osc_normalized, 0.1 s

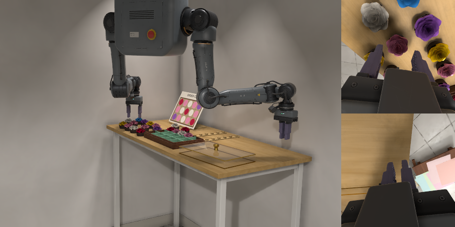R 201 -590 887, 0 0 -100, -28 -96 0, 16. L 409 406 853, 0 0 -100, 30 -95 0, 60. Base. Camera -1684 -1130 1299, 84 51 -16, 52 -85 1

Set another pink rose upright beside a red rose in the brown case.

[0.000, 0.000, 0.000, 0.000, 0.000, 0.000, 0.66, 0.005, 0.003, -0.056, 0.000, 0.000, 0.000, -0.22, 0.000, 0.000, 0.000]
